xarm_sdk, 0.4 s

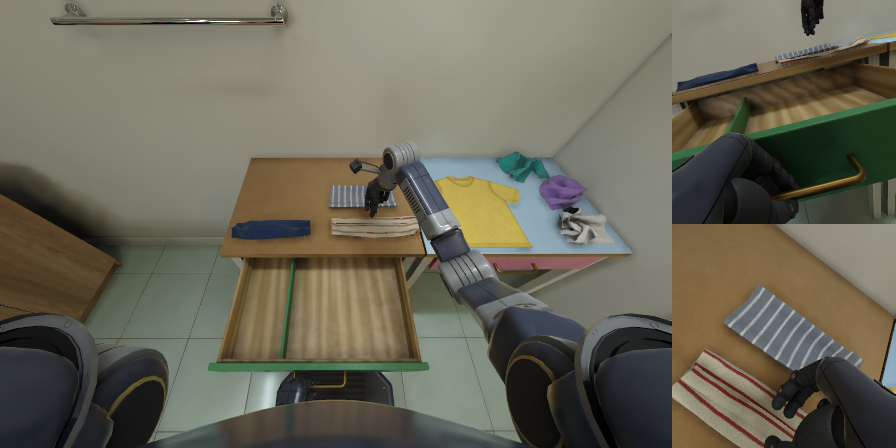R 570 -115 872, -38 9 -92, 92 4 -38, 24, tips 15 27 124, 24 67 126, 6 67 125, -10 41 66, -21 39 59. L 102 61 688, 34 -41 -85, -94 -15 -31, 0, tips 16 -42 124, 23 -52 126, 4 -43 121, -10 -43 56, -22 -41 51. Base. Head 0 54. Camera 105 0 1447, 58 0 -81, 0 -100 0
right.set_servo_cartesian([569.5, -114.5, 872.3, -157.7, -5.9, 90.3])
right.set_gripper_position(216)
right.move_thumb(14.7, 27.3, 124.3)
right.move_index(24.0, 66.6, 125.5)
right.move_middle(6.0, 66.6, 125.3)
right.move_ring(-10.2, 40.6, 65.9)
right.move_little(-21.3, 38.6, 59.3)
left.set_servo_cartesian([101.5, 60.6, 688.5, -160.1, -25.9, -89.8])
left.set_gripper_position(0)
left.move_thumb(15.5, -41.5, 123.5)
left.move_index(23.4, -51.6, 125.9)
left.move_middle(4.2, -43.2, 120.8)
left.move_ring(-10.0, -42.6, 55.8)
left.move_little(-21.9, -41.4, 50.9)
base.move(0.0, 0.0, 0.0)
head.move(0.1, 54.5)

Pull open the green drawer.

right.set_servo_cartesian([569.3, -114.7, 872.5, -157.7, -5.9, 90.3])
right.set_gripper_position(218)
right.move_thumb(14.6, 26.5, 124.8)
right.move_middle(6.0, 66.7, 125.3)
right.move_ring(-10.4, 41.0, 65.0)
right.move_little(-20.9, 38.6, 59.4)
left.set_servo_cartesian([96.2, 60.6, 693.3, -159.8, -26.0, -90.3])
left.move_thumb(17.5, -62.5, 113.5)
left.move_index(19.1, -33.5, 117.9)
left.move_middle(5.2, -39.1, 118.5)
left.move_ring(-10.5, -42.1, 56.4)
left.move_little(-21.5, -41.5, 50.8)
head.move(0.0, 54.5)
